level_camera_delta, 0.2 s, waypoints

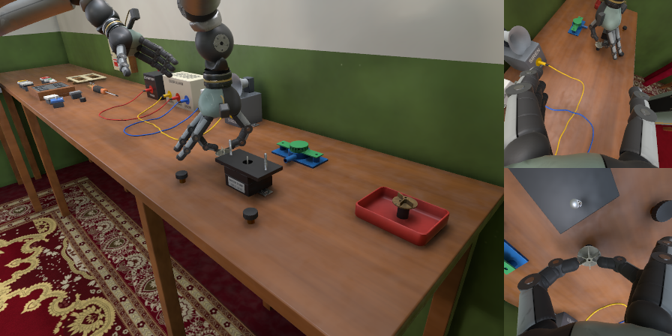R -79 299 708, 0 100 0, -96 0 -27, 25, tips 0 -22 129, 23 100 131, 0 20 130, -23 103 129. L -284 145 924, 63 59 -50, -56 -9 -82, 126, tips 0 76 145, 23 -74 147, 0 -74 147, -23 -74 147. Base. Camera 335, -2 44 90, 100 5 0

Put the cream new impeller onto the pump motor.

R499507501500500500494t500501500i500503497m500499500r500500500 L500500500500500500500 B500500500
